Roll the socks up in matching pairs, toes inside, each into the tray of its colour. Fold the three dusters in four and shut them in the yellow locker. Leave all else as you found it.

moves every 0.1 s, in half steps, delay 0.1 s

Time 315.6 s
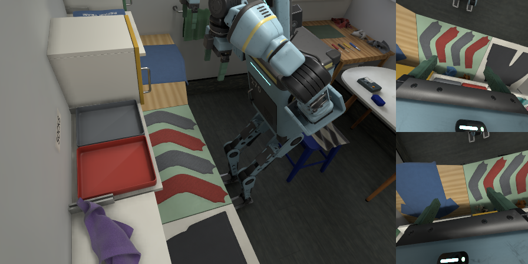C549 R501626529500600499535499406110e547593587 L526618425500600500536500407110e582589379

hold
R499502502
R496506507501502502500
R489514518501506502500
R482524530501512504500
R475538541502516506500
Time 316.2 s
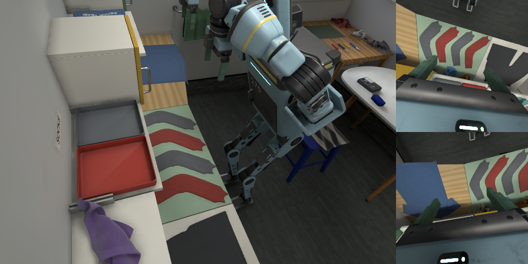C549 R500628532499600499532500405110e547594588 L526618425500600500536500407110e582589379

R471548550502518506500
R470560559502520506500e506540536
R469572563502522508500e507546538
R469584565504522507500e506558542
R471596565504522507500e504568541
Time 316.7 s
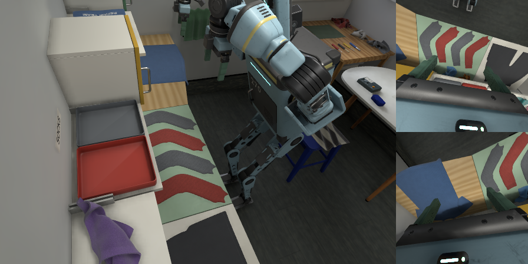C549 R492642545494600502515503401110e548604597 L526618425500600500536500407110e582589379

R473608558502520508500e504576541
R479618550502518508500e505582538
R487620539504514507500e503582530
R493622527506508507500e498584521
R499614517506502505500e498580515
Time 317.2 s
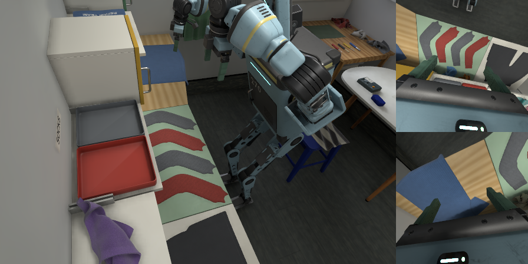C549 R486673560489599506497506400110e549625608 L526618425500600500536500407110e582589379

R503610510507498502500e500578513
R506606498507494504500e495572504
R508604485506492507500e494570500
R504598472505488509500e494572495
R498590457502486514500e488574489
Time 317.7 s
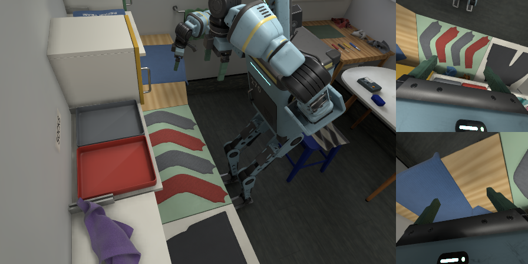C549 R487707560483598512500513401110e548647610 L526618425500600500536500407110e582589379

R489572441497486520500e488566487
R486560431492484523500e489560483
R484546425491484526500e489554483
R485532423489486526500e489546483
R488522424487486525500e490540482
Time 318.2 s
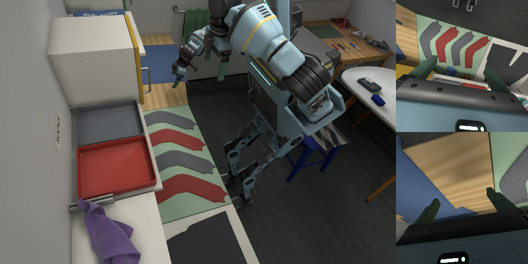C549 R484724542462592504512510401110e545665606 L526618425500600500536500407110e582589379

R492514425488486522500e488536481
R497508432489486518500e490532482
R499504440490488515500e492526486
R502502449489490514500
R501500462493492511500
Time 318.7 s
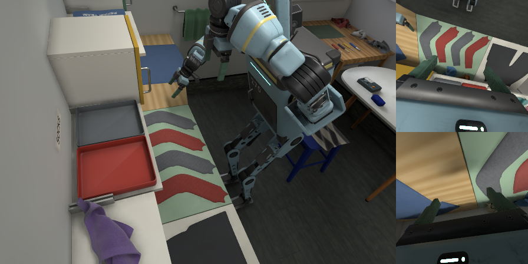C549 R483727523446584489523502403110e542675601 L526618425500600500536500407110e582589379

R503500476495494506500
R502500487
R501500496498498501500
hold
R498500501
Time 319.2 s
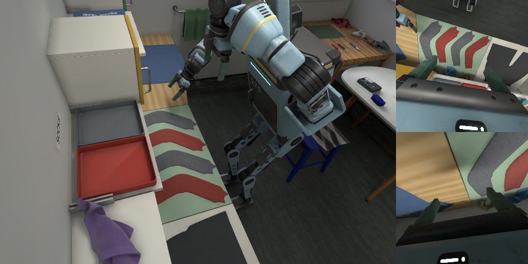C549 R483727518444581484527500404110e542678599 L526618425500600500536500407110e582589379

hold
R500500500
L499502502
L498506509504498499500
L496512516508498500500
L494518521510498499500
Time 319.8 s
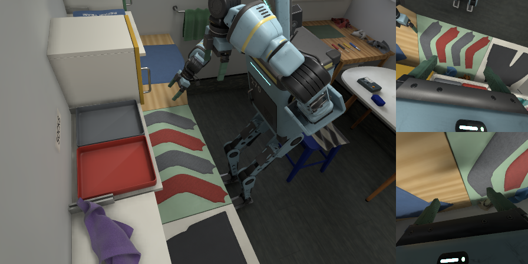C549 R483727518444581484527500404110e542678599 L526618426500600501536501407110e581589379

L491524528512496499500
L490528538516494497500e490508501
L493532546519492494500
L494536552521490494500
L494538556525488493500
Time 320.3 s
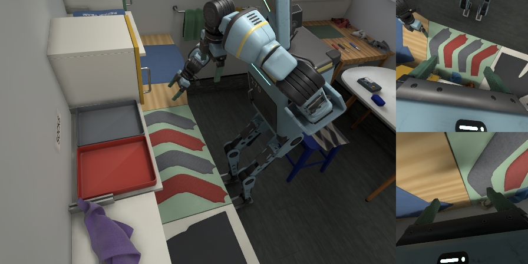C549 R483727518444581484527500404110e542678599 L524625433501599513540511409110e578592378

L493538562528484490500e482524495
L498538570531482486500e480524497
L499536575533480484500e480528496
L501536579534478482500e477534494
L503532580537474477500e475536495
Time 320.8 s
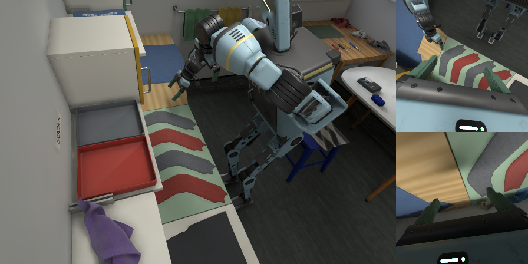C549 R483727518444581484527500404110e542678599 L522636453508591541556530423110e572599378

L505530582540472472500e475540495
L506526584538468468500
L505522582539466463500
L503514580539464457500
L501514575538462451500
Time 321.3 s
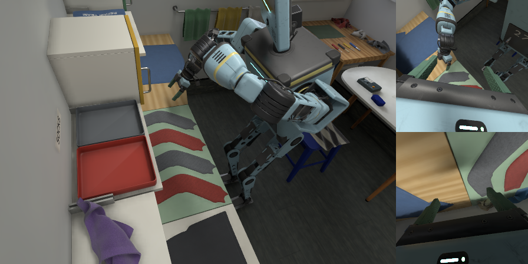C549 R483727518444581484527500404110e542678599 L523644476514567573583533455110e565611377

L498512570537460447500e479548498
L493512562535458444500
L489514555532456440500
L485520546531456437500
L480524539530456433500
